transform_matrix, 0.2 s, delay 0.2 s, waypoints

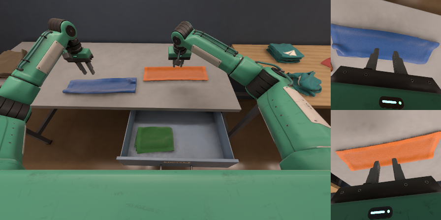R 757 -70 959, 36 0 -93, -1 100 -1, 30. L 691 420 959, 0 0 -100, 0 100 0, 34. Base. Head 0 54. Camera 129 1 1390, 58 0 -82, 0 -100 0
right matrix: -0.934 -0.007 0.358 0.757 -0.008 1.000 -0.002 -0.070 -0.358 -0.005 -0.934 0.959; gripper: 0.030
left matrix: -1.000 -0.004 -0.002 0.691 -0.004 1.000 -0.001 0.420 0.002 -0.001 -1.000 0.959; gripper: 0.034
base: 0.000 0.000 0.000
head: 0.000 0.948

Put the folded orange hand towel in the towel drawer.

right matrix: -0.934 -0.007 0.357 0.782 -0.008 1.000 -0.003 -0.070 -0.357 -0.005 -0.934 0.941; gripper: 0.065
left matrix: -1.000 0.000 -0.001 0.691 0.000 1.000 -0.002 0.420 0.002 -0.002 -1.000 0.959
base: 0.000 -0.001 0.000
